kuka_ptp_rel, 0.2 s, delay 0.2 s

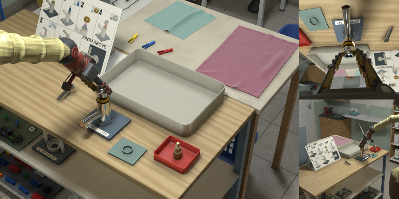R joints -17 -8 25 106 -9 26 15, 601 150 178, 51 8 -86, -15 99 0, 49. Torso joints 75. Camera -201 -964 1299, 51 55 -66, 73 -69 -1

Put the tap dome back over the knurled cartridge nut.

PTP_REL {A1 -0.12, A2 0.00, A3 0.06, A4 0.02, A5 -0.15, A6 -0.06, A7 0.24}
GRIP(39.6)
